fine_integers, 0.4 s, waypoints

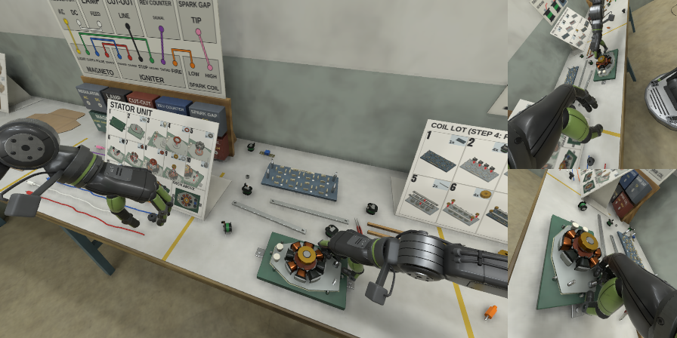R 396 -172 821, 4 1 -100, 69 72 4, 18, tips 17 24 106, 17 70 108, 6 44 74, -10 40 66, -22 39 59. L 359 250 1006, -1 1 -100, -36 93 1, 33, tips 15 -23 124, 24 -70 125, 6 -71 125, -10 -40 66, -22 -39 59. Base. Head 6 41. Camera 105 9 1385, 75 7 -66, 10 -100 0
39604,-17243,82079,11569,28891,409,1795,1694,2412,10645,1679,7049,10774,621,4365,7393,-1016,4014,6579,-2155,3920,5919,35937,24996,100554,5698,-30842,-147,3271,1486,-2273,12430,2398,-7011,12499,636,-7077,12499,-986,-4019,6611,-2153,-3871,5931,0,0,0,985,7191

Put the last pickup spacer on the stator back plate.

39797,-17188,89749,11437,28934,430,1753,1706,2372,10640,1680,6942,10770,623,4352,7359,-1021,3987,6580,-2097,3934,5903,35914,24992,100566,5697,-30834,-145,3263,1503,-2230,12426,2396,-7016,12497,614,-7139,12488,-991,-4030,6546,-2111,-3899,5847,3,-1,1,1006,7184
